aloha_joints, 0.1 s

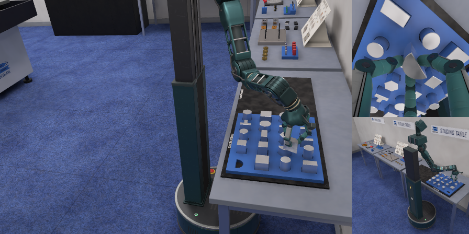R joints 55 23 82 36 -86 120, 393 -338 945, 0 1 -100, -99 -14 0, 26, tips 0 -21 151, 19 11 151, -18 10 151. Torso joints 810. Base. Camera 363 -1426 1708, -32 79 -51, 94 32 -10
[0.964, 0.394, 1.434, 0.620, -1.493, 2.094, 0.17, 0.000, -0.021, 0.151, 0.019, 0.011, 0.151, -0.018, 0.010, 0.151, 0.810, 0.000, 0.000, 0.000]

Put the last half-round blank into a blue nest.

[1.089, 0.315, 1.559, 0.506, -1.388, 2.338, 0.07, 0.000, -0.010, 0.146, 0.002, 0.000, 0.141, -0.002, 0.003, 0.143, 0.811, 0.000, 0.000, 0.000]
